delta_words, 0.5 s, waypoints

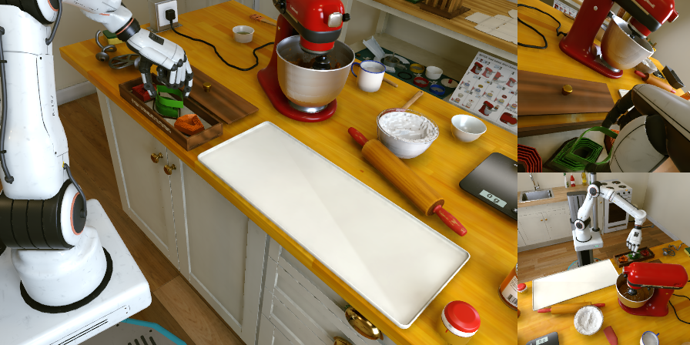R -215 658 1062, 2 100 -1, 100 -2 4, 44, tips 22 21 176, 21 111 178, 9 63 91, -15 60 81, -31 59 74. Base. Camera 1649, 4 67 74, 100 -6 0

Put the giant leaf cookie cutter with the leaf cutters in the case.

R left 15 down 11 away 11 cw 3 tipleft 1 close 15t500507500i500494500m500500501r500500500l501500501 B500500500
